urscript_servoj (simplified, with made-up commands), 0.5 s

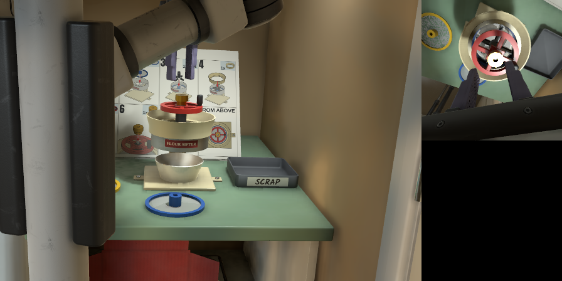R joints 52 115 -84 84 -66 98 158, 779 -63 1094, 1 0 -100, 83 -56 1, 39. Torso joints 620. Base. Camera -232 -350 1221, 95 20 -25, 22 -97 6
servoj([0.9139, 2.0002, -1.4685, 1.4620, -1.1557, 1.7033, 2.7612])
rq_move(164)
set_torso([0.620])
set_base([0.000, 0.000, 0.0000])

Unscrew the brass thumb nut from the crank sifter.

servoj([0.9125, 1.9750, -1.5289, 1.4871, -1.1714, 1.6420, 2.9320])
